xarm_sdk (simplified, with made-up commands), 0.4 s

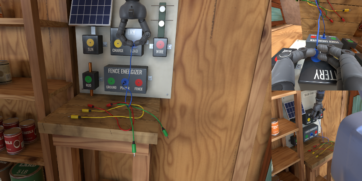R 884 -32 1046, 20 7 -98, -39 92 -1, 3, tips 0 -14 159, 15 10 160, -15 13 162. Camera 159 -465 1093, 83 48 -29, 50 -86 2
arm.set_servo_cartesian([883.9, -32.4, 1045.7, -179.5, 12.0, -157.1])
arm.set_gripper_position(18)
arm.move_thumb(0.0, -14.3, 159.1)
arm.move_index(15.2, 9.8, 160.1)
arm.move_middle(-15.2, 13.2, 161.6)

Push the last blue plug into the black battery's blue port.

arm.set_servo_cartesian([882.9, -32.2, 1044.8, -179.6, 12.4, -157.1])
arm.set_gripper_position(0)
arm.move_thumb(0.0, -11.3, 154.6)
arm.move_index(15.2, 9.8, 157.1)
arm.move_middle(-15.2, 10.7, 156.7)
